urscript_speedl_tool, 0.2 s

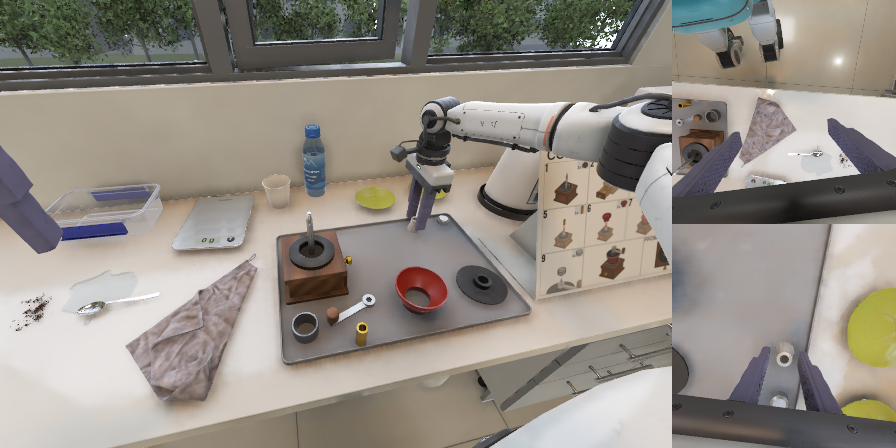R 206 428 534, 1 100 0, -20 0 98, 42. L -291 135 125, 0 100 0, -91 0 -41, 128. Base. Camera 467, 0 64 77, 100 0 0

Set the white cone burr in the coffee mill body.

speedl(in_tool([0.001, 0.002, 0.009, 0.00, 0.00, 0.00]), a=5) # right
rq_move(172) # right
speedl(in_tool([0.000, 0.000, 0.000, 0.00, 0.00, 0.00]), a=5) # left
rq_move(0) # left
set_base([0.000, 0.000, 0.00])
